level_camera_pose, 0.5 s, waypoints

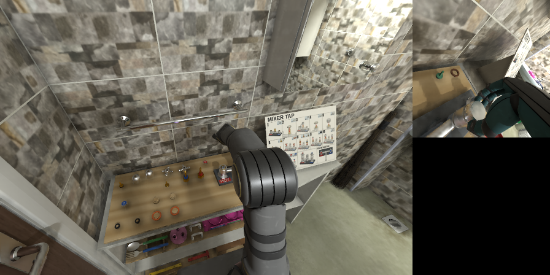R 153 540 523, 0 100 0, 83 0 56, 29, tips 10 19 104, 21 60 105, 6 61 105. Camera 668, 0 63 78, 100 0 0
R538635381500600500583500556029t500500500i500500500m500500500

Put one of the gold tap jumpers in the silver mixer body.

R538629381500600500583500556041t502493500i499506500m500505500
